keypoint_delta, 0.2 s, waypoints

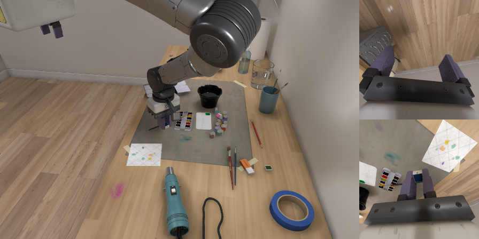R -52 524 664, 0 100 0, -82 0 -57, 16. L -645 412 1256, 0 100 0, -84 0 54, 94. Base. Camera 635, 0 61 79, 100 0 0

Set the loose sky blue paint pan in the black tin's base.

R497500607497501499503501506 B500500500
